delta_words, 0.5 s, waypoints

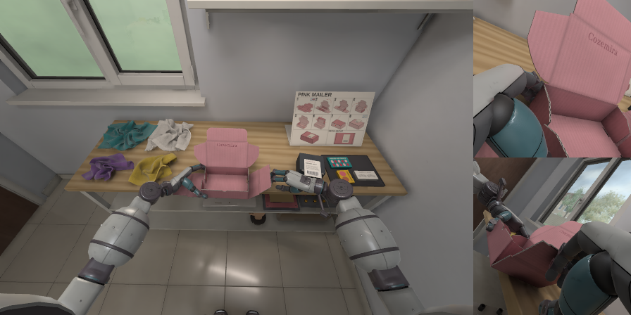R 179 694 426, -56 75 35, -69 -66 30, 29, tips 22 33 153, 30 83 155, 6 83 155. L -142 723 453, 88 47 -3, -4 1 -100, 119, tips 21 15 149, 32 -135 147, 8 -134 152. Base. Head 1 50. Camera 1514, 0 77 64, 100 0 0

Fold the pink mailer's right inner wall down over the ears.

R left 78 up 23 away 3 tipnear 2 ccw 11 tipleft 3 open 1t500500500i500500500m500500500 L right 1 down 4 near 1 tipnear 1 close 4t496486502i498511504m500511501 B500500500
